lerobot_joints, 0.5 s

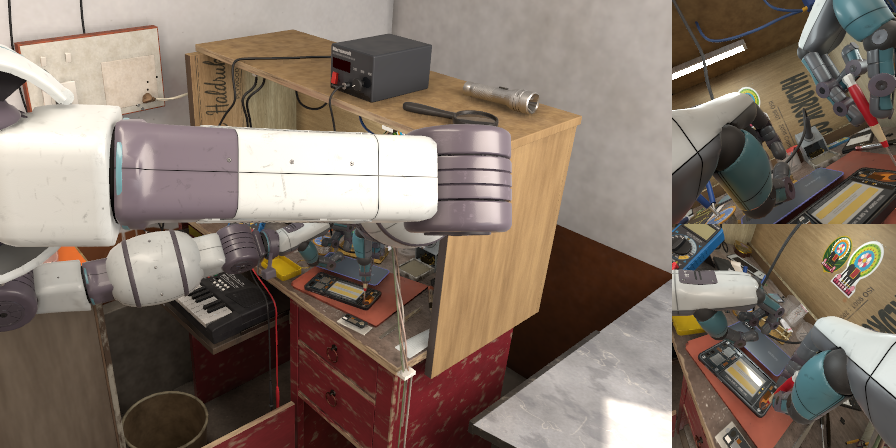R joints 103 32 -118 94 47 -27 57, 749 -17 858, 4 6 -100, 81 59 6, 0, tips 22 44 153, 25 70 155, 9 56 79. L joints 25 15 -20 92 -18 -11 43, 793 101 828, 71 -25 -65, -67 5 -74, 0, tips 24 -45 133, 27 -72 135, 9 -54 93. Torso joints 524. Base. Camera -74 -853 1592, 58 66 -47, 76 -65 3
{"right_j1.pos": 103.0, "right_j2.pos": 32.5, "right_j3.pos": -118.2, "right_j4.pos": 93.7, "right_j5.pos": 47.1, "right_j6.pos": -27.4, "right_j7.pos": 56.5, "right_grip.pos": 0, "right_thumb_x.pos": 22.0, "right_thumb_y.pos": 43.9, "right_thumb_z.pos": 152.9, "right_index_x.pos": 24.6, "right_index_y.pos": 70.1, "right_index_z.pos": 154.9, "right_middle_x.pos": 8.8, "right_middle_y.pos": 55.7, "right_middle_z.pos": 78.8, "left_j1.pos": 25.0, "left_j2.pos": 14.8, "left_j3.pos": -19.9, "left_j4.pos": 91.9, "left_j5.pos": -18.4, "left_j6.pos": -11.4, "left_j7.pos": 42.6, "left_grip.pos": 0, "left_thumb_x.pos": 24.1, "left_thumb_y.pos": -45.0, "left_thumb_z.pos": 133.3, "left_index_x.pos": 26.9, "left_index_y.pos": -71.7, "left_index_z.pos": 135.5, "left_middle_x.pos": 8.6, "left_middle_y.pos": -54.3, "left_middle_z.pos": 92.9, "t1.pos": 524.2, "forward.pos": 0.0, "left.pos": 0.0, "turn_left.pos": 0.0}

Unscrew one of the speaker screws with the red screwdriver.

{"right_j1.pos": 94.3, "right_j2.pos": 31.3, "right_j3.pos": -106.0, "right_j4.pos": 98.9, "right_j5.pos": 31.4, "right_j6.pos": -60.3, "right_j7.pos": 89.8, "right_grip.pos": 0, "right_thumb_x.pos": 24.3, "right_thumb_y.pos": 57.0, "right_thumb_z.pos": 148.9, "right_index_x.pos": 26.3, "right_index_y.pos": 55.8, "right_index_z.pos": 150.0, "right_middle_x.pos": 8.8, "right_middle_y.pos": 55.7, "right_middle_z.pos": 78.7, "left_j1.pos": 25.1, "left_j2.pos": 14.9, "left_j3.pos": -19.9, "left_j4.pos": 92.0, "left_j5.pos": -18.3, "left_j6.pos": -11.4, "left_j7.pos": 42.7, "left_grip.pos": 0, "left_thumb_x.pos": 23.7, "left_thumb_y.pos": -44.6, "left_thumb_z.pos": 133.5, "left_index_x.pos": 26.7, "left_index_y.pos": -71.9, "left_index_z.pos": 135.6, "left_middle_x.pos": 8.3, "left_middle_y.pos": -54.4, "left_middle_z.pos": 92.4, "t1.pos": 523.7, "forward.pos": -0.1, "left.pos": -0.1, "turn_left.pos": 0.0}
